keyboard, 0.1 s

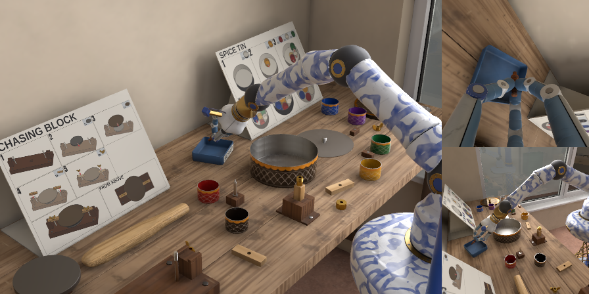R -24 857 1664, -45 70 55, 45 -35 82, 3, tips 0 -10 146, 7 4 146, -9 5 146. Base. Camera 941, -1 48 88, 100 1 0

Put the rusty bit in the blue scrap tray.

> a1 f7 w1 x3
